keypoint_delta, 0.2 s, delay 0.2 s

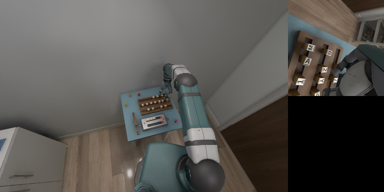R 155 807 546, -57 77 -27, 78 41 -47, 20, tips 15 22 125, 15 71 126, 7 44 74. Base. Head 14 56. Camera 899, 0 83 56, 100 0 0

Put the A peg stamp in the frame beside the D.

R475480488580552589549533565t500500500i500500500m500500500
